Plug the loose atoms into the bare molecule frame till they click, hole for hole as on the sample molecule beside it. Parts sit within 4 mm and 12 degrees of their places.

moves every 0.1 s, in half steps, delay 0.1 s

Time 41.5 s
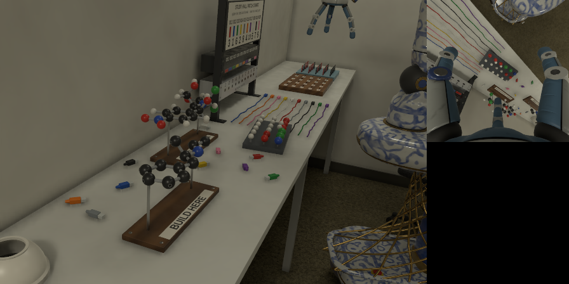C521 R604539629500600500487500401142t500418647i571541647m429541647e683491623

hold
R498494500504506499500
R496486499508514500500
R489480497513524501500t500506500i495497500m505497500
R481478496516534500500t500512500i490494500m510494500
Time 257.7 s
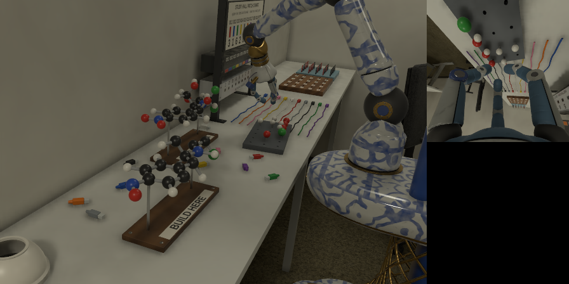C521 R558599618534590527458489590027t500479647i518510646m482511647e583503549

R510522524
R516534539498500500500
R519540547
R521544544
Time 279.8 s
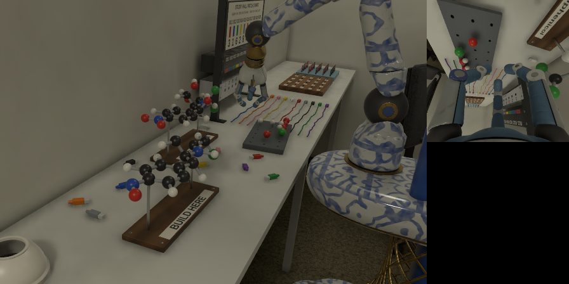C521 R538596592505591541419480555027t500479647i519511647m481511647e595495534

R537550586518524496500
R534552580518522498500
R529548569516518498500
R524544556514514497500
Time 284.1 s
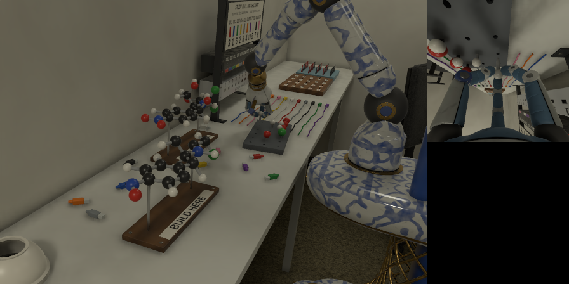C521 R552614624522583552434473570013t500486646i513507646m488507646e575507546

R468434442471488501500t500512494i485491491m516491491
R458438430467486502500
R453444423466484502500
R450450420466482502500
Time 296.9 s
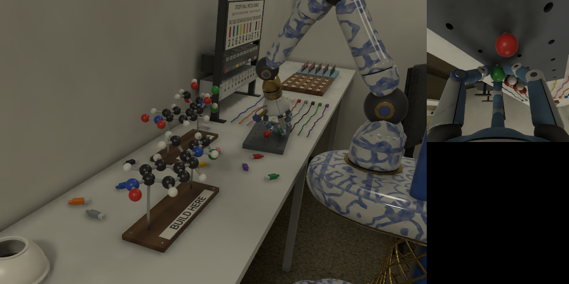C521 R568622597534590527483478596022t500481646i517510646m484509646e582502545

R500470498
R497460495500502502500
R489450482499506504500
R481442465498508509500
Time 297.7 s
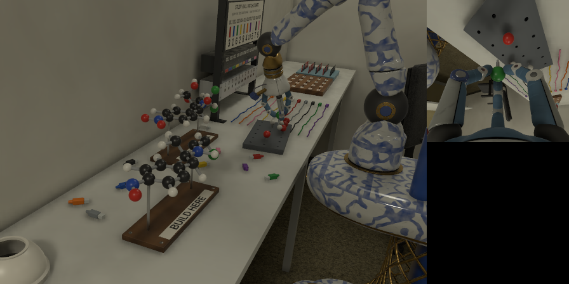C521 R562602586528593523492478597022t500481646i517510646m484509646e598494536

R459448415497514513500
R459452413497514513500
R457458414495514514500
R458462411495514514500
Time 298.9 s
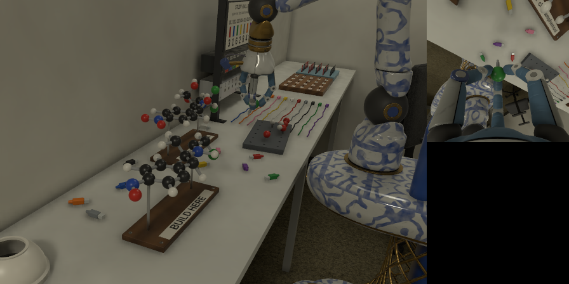C521 R532579528502599515526485595022t500481646i517510646m484509646e607492525

R445508417498512517500
R445514425498510517500
R448520438497510515500
R454524454497508513500
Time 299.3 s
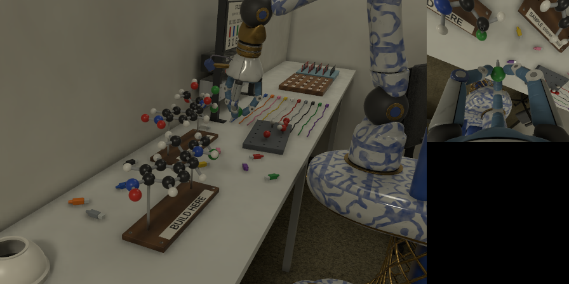C521 R519580509492599514537490592022t500481646i517510646m484509646e598494522

R464526472498506511500
R472524486499504506500
R484516494499502504500t500511495i487492493m513491493
Rt500509496i490493495m510493495
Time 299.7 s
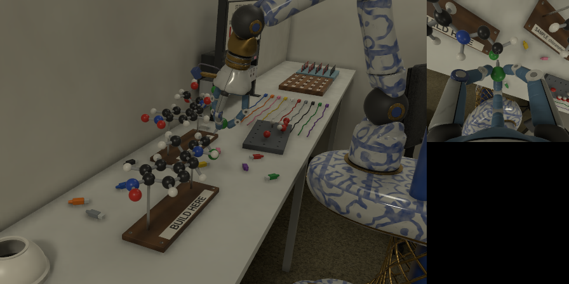C521 R510586502486598514542493591022t500481646i517510646m484509646e590496519

R500500502
hold
hold
hold
R496504501503502503500
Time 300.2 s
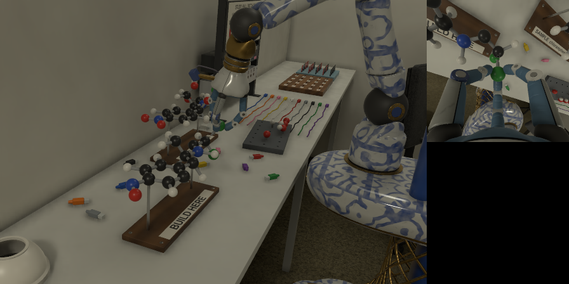C521 R510586501485598514542494590022t500481646i517510646m484509646e590496519

R494510499505504505500
R496508499
R496506501
R496504501
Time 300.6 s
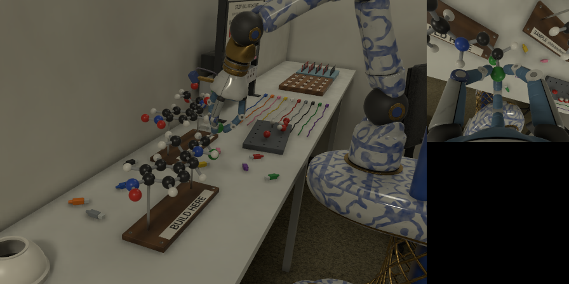C521 R509588502483597516544493590022t500481646i517510646m484509646e589497518

R496506499
R496506499
R496506501
hold
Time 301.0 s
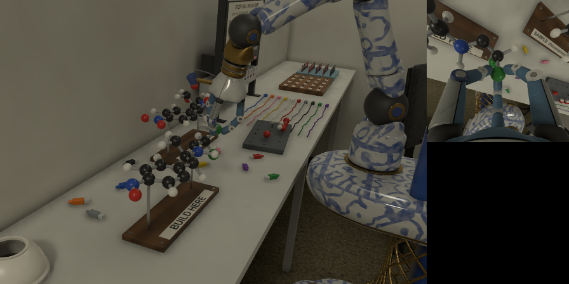C521 R508589502483597516544493590022t500481646i517510646m484509646e588497518

hold
R494506501t500513494i485491492m515491492
R490512502t500521488i475485483m525485483
R486514503t500530481i465479471m536479470
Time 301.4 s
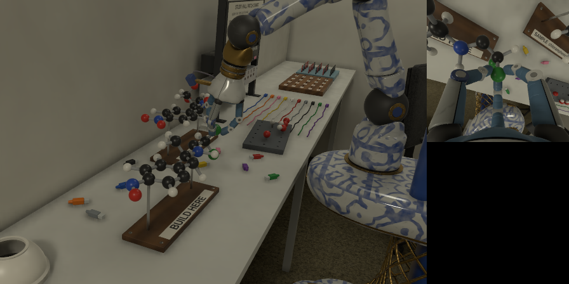C521 R507590502483597516544493590021t500482646i516510646m484509646e588498518

R484516504t500533477i462476465m540476463
R486516503t500535475i460475460m543475457
hold
hold
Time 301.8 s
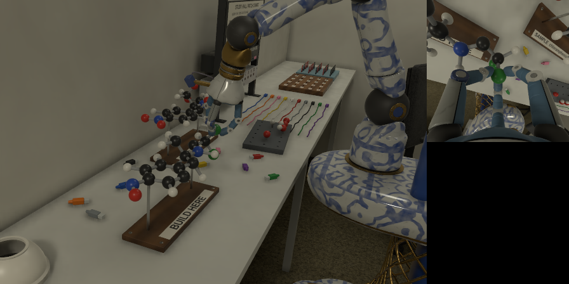C521 R507590502483597516544493590019t500484644i514511644m484510645e586498517

R487516505t500533476
R485518506
R482518504
hold
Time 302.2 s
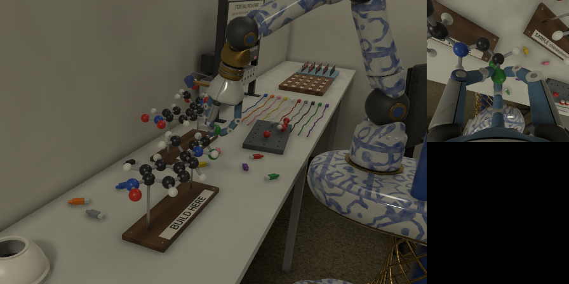C521 R506591502483597516544493590019t500485644i514512644m484510645e586498517

hold
R491512504
R495506503
R499500502
R503496503
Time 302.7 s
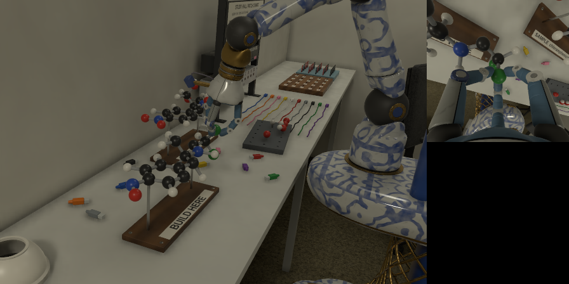C521 R507591502483597516544493590019t500485644i514512644m484510646e586498517

R502496501
R502496501
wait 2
R500498502t500519490i476485484m526485483
R500500500t500501500i499500500m501500500
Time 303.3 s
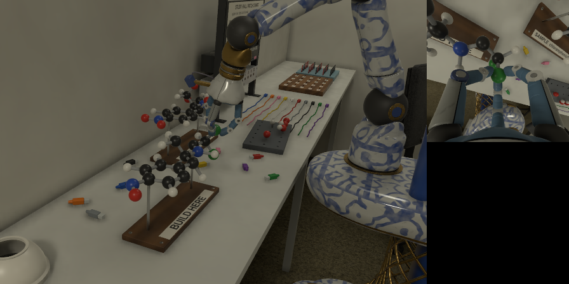C521 R507590502483597516544493590019t500484644i515511645m484509646e587498518

Rt500499500i501500500m499500500
R500502500t500499500i501500500m499500500
Rt500499499i501500499m499500499
Rt500498499i501501499m499501499
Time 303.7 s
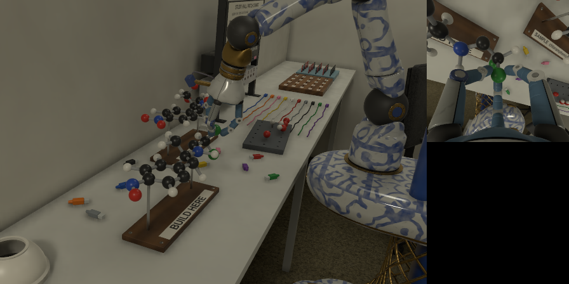C521 R507590502483597516544493590025t500481645i517512645m482510646e587498518

Rt500497499i502501499m498502499
Rm498501500
R502492500t500499500i501500500
R503480497t500498502i502500502m497501501
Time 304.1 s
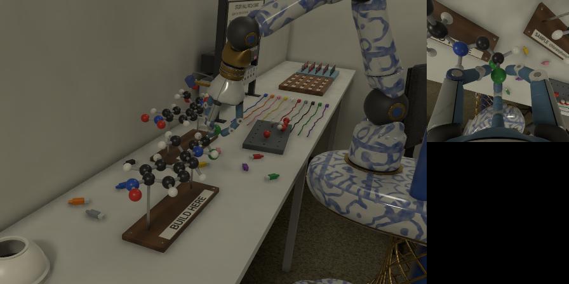C521 R507591502483597516544493590029t500478644i519513644m480511645e587498517

R506470499500500498500t500497502i503500502m497502501
R511462503499498496500t500497502m500500501
R521458526500498492500t500500501i500499500m501500500
R529456551500496490500t500507498i491494496m510494496
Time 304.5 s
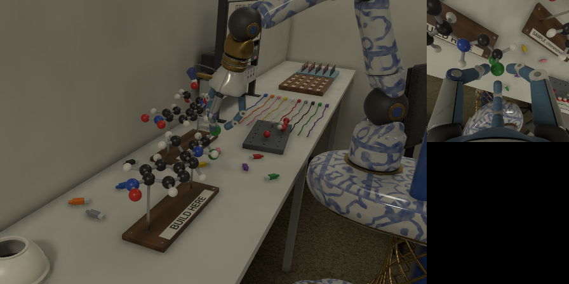C521 R508585502484597516543493590034t500476646i521513646m478513646e590497518

R536462574499494486500t500501500i500499500m501500500
R542472591500494484500t500503499i496497499m504498499
R543482601500494484500t500516493i482489490m519489489
R541490603500494484500t500499501i501501501m499500501
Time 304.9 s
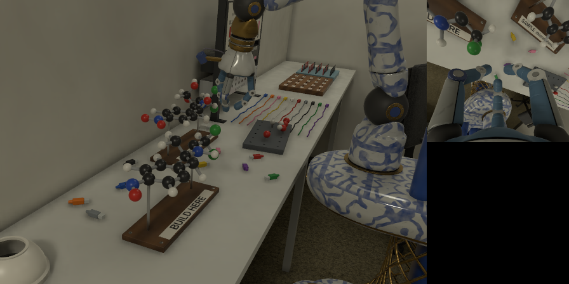C521 R516576516492599515539489592026t500479646i518510645m482510645e597494523

R539500604501496485500t500508497i489494495m511494495
R539508604503494485500t500491504i510506506m489507506
R537512604501494485500
R537516604501494485500
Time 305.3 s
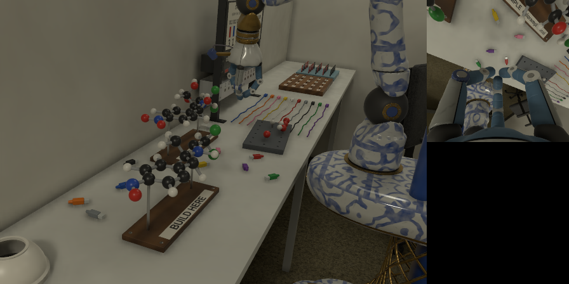C521 R526576539503599514533485593008t500486643i509505642m491505642e602493527

R537522602501494485500
R536526600501494485500
R535530601503494485500m499500500
R535532601503494485500
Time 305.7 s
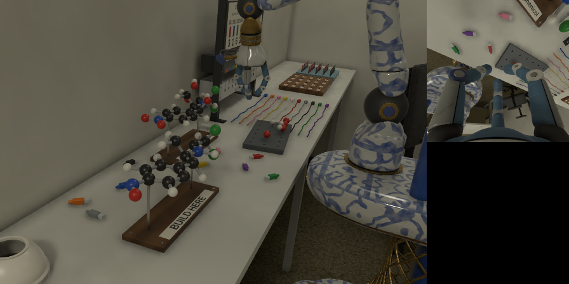C521 R534581562513598514527483595026t500479646i518510647m482511646e600493531

R536536598501494487500
R536540596501494487500
R534542597501494487500
R533544595501494487500
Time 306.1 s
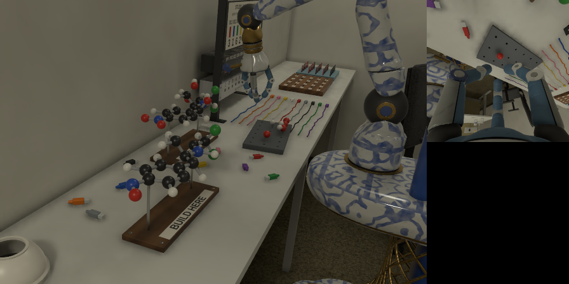C521 R543589584522596515521481596027t500479646i518511647m482511646e593496538

R535548592501494487500e467526549
R536550590501494487500
R535554586501494487500
R533554578501494487500
